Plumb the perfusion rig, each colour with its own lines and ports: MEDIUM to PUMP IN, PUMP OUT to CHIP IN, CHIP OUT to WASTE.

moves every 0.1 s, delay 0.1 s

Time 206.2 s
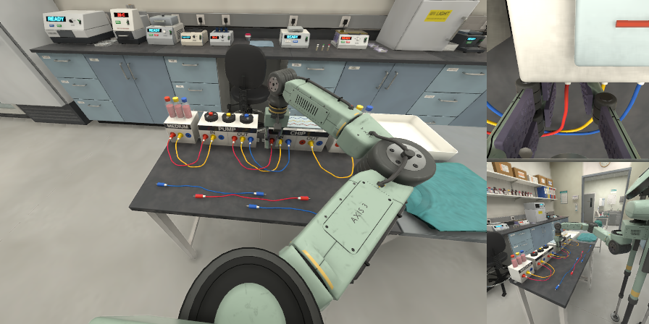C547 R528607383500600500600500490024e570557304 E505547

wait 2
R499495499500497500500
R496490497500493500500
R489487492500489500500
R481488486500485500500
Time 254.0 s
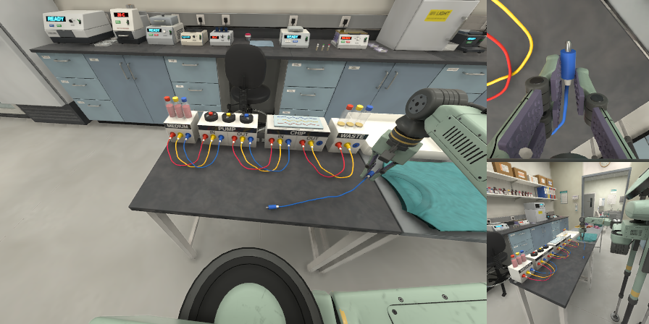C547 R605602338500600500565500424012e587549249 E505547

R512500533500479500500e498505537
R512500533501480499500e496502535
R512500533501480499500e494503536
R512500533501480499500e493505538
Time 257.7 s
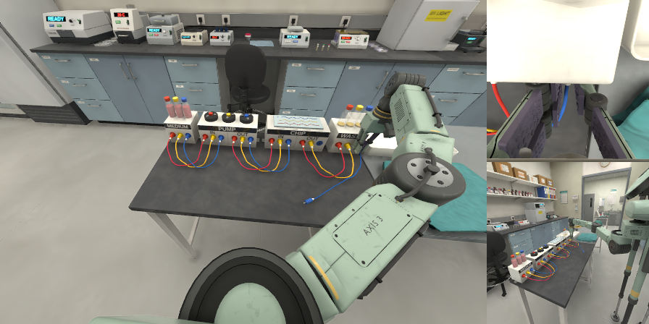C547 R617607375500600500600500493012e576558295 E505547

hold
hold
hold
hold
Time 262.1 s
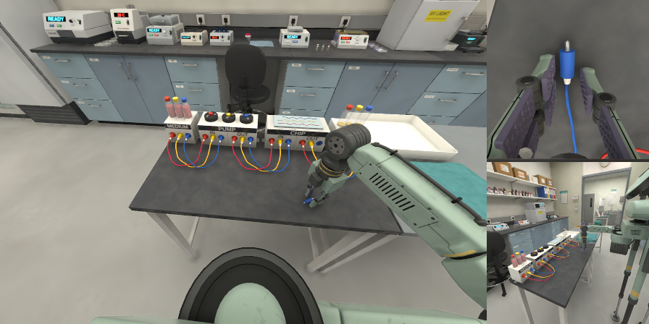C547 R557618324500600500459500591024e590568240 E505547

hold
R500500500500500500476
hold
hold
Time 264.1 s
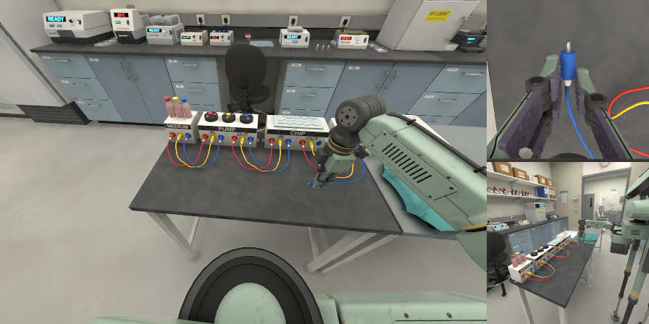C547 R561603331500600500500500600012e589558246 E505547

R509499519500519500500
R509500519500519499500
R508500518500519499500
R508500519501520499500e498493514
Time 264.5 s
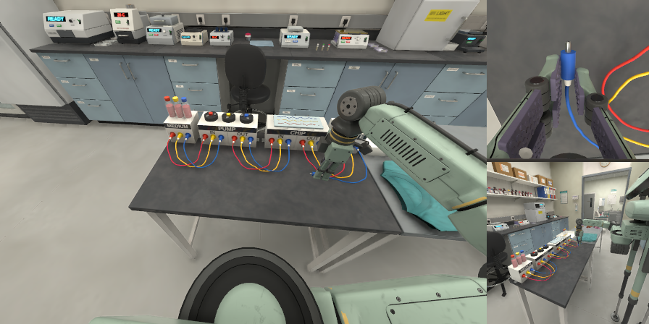C547 R564602339500600499528501596012e588555252 E505547

R508500519501520500500e498494513
R508500518500520500500e497493514
R508500518500520500500
R508500519500520500500
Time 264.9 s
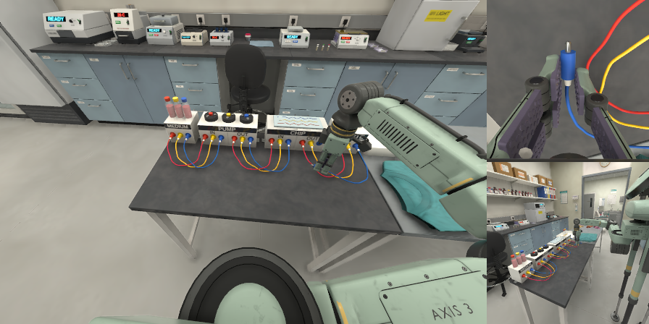C547 R568602346500600499554501584012e587553258 E505547

R509500519501519500500
R509500519500519499500
R508500518500519499500e496495515
R507500519500520500500e495493515
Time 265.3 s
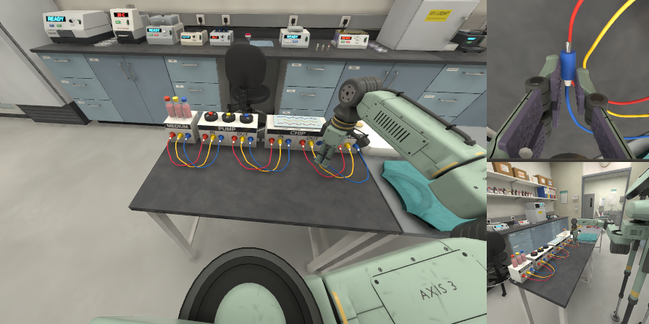C547 R571602354500600499575501566012e586552265 E505547

R507500518501520500500e496496514
R508500518501519500500e496498515
R508500518500519499500
R507500519500519500500
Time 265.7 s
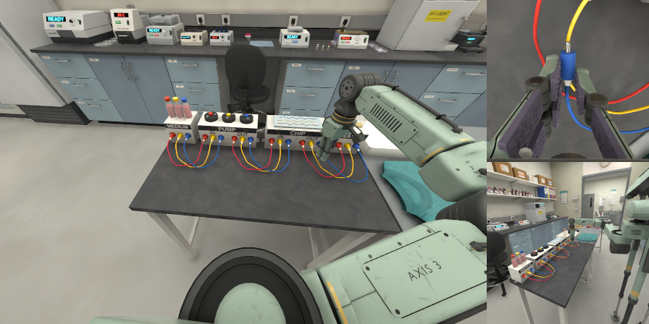C547 R574602362499600500591501542012e584550272 E505547

R507500519500520500500
R507501519500520500500
R507502518500520499500
R505507515501519499500e495500513
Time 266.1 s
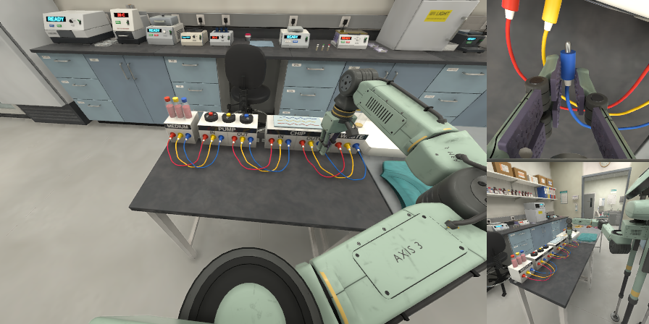C547 R577603370499600499599501515012e582550279 E505547

R504511512501518499500e496500510
R502512509501513500500
R501509506500508500500
R501505502500504500500
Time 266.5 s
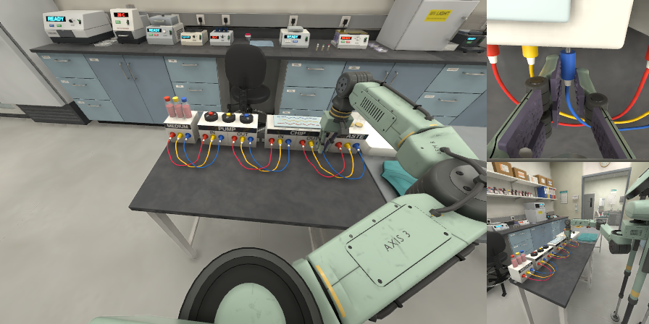C547 R579606374500600500600500493012e580551284 E505547

hold
hold
hold
R500500504
R500500508
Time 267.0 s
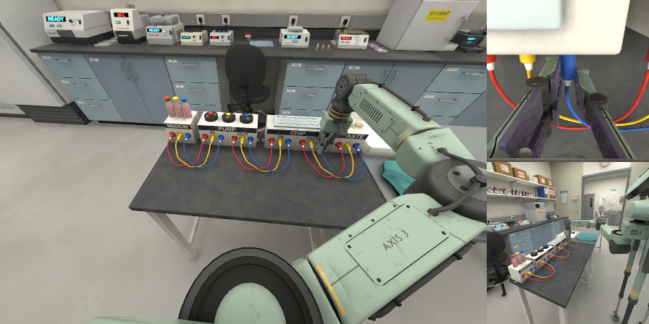C547 R579607375500600500600500490012e580551284 E505547

R500500509
R501500509501500500500
R501500510503500500500
R501500513
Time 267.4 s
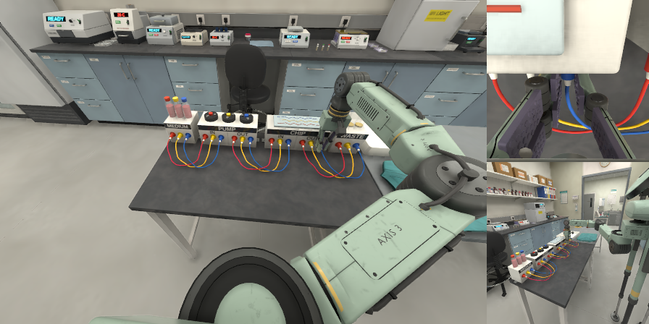C547 R579607378500600500600500490012e579552288 E505547

R501500513503500499500
R501500512503500499500
hold
hold
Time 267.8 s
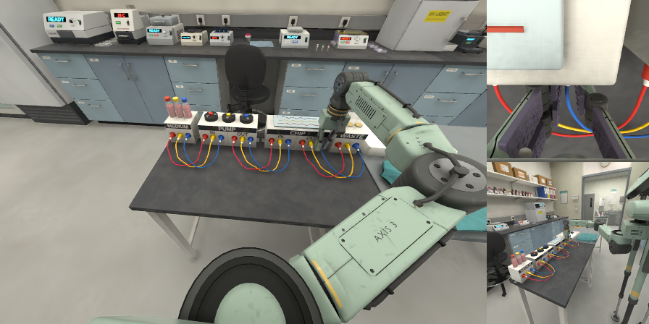C547 R579607380500600500600500491012e578553290 E505547

R500500507503501499500
R500500504501501500500
R500500501
R499500499501500500500
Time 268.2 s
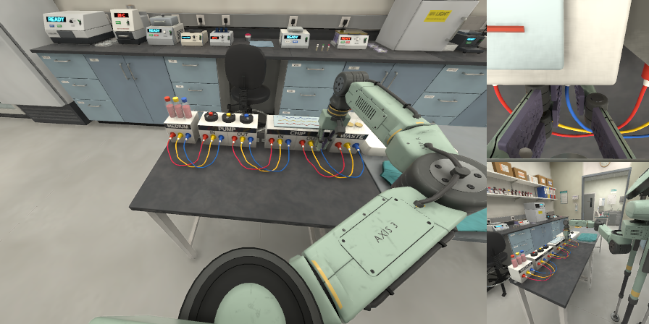C547 R579607379500600500600500491012e578553289 E505547

R499500499
hold
hold
R499500499499500500511
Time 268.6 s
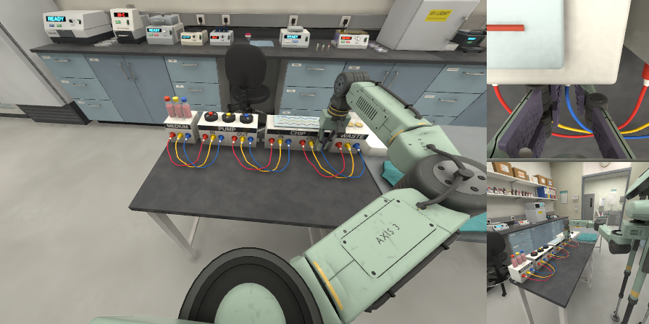C547 R579607379500600501600500490012e578553288 E505547

hold
R500500499
hold
hold
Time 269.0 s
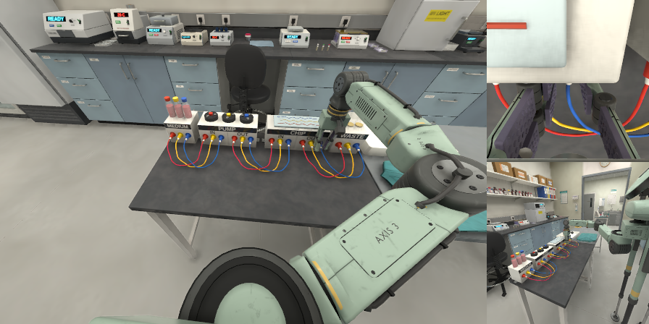C547 R579607379500600500600500490023e578553289 E505547

hold
R500494497e500494496
R499488493e501490492
R498480483e504487483
R497475472500500500540e507485473
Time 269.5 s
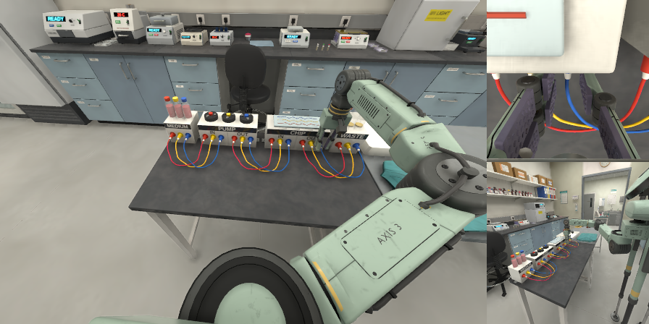C547 R579605377500600500600500490023e578551287 E505547

R497472461500500500540e509483462
R496471455500500501540e509483457
R496474457500500501540e507486460
R497479464499500501535e503487467
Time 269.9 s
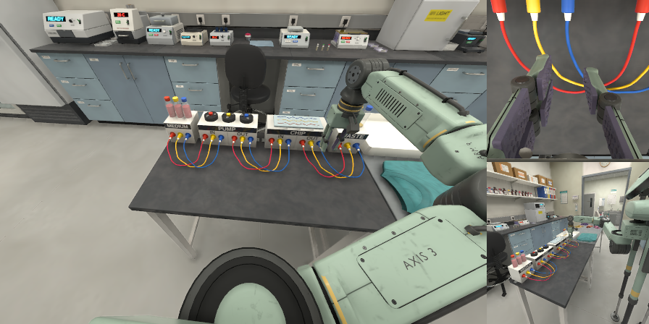C547 R578594363500600501600500490034e582544273 E505547

R497485475
R498491485
hold
R500499498
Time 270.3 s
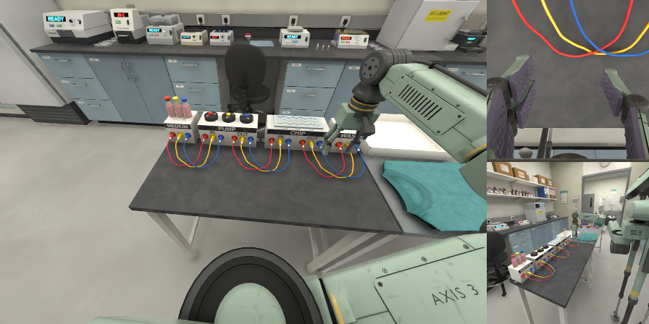C547 R576587352500600500600500490069e583540262 E505547

R500500500500500500500
hold
hold
hold
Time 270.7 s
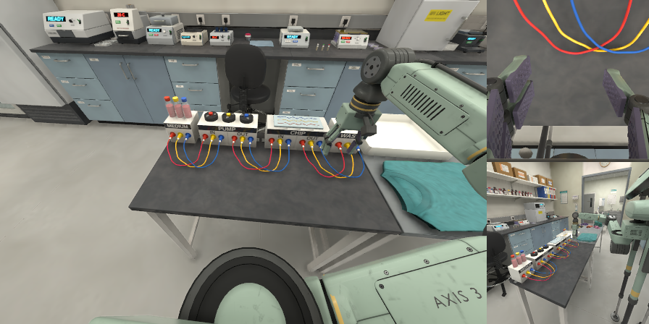C547 R576587351500600500600500490069e583540262 E505547

hold
hold
hold
hold
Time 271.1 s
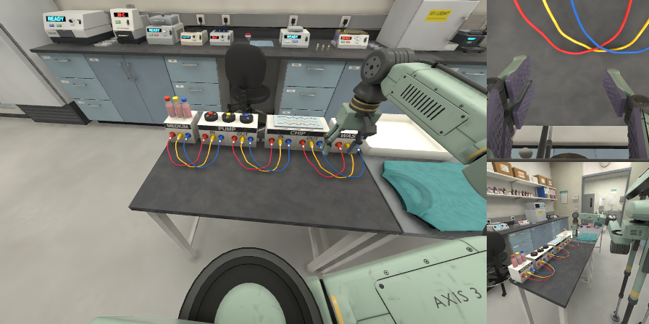C547 R576587351500600500600500490069e583540262 E505547

hold
hold
hold
hold
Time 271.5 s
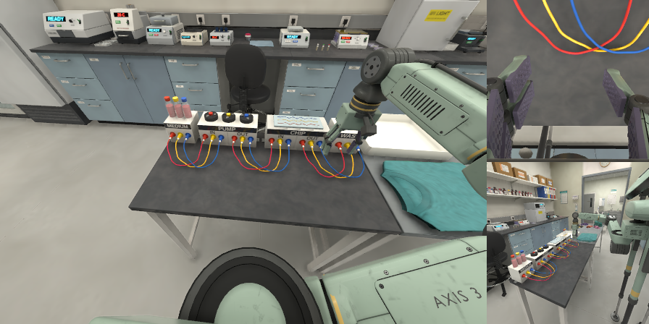C547 R576587351500600500600500490069e583540262 E505547

done
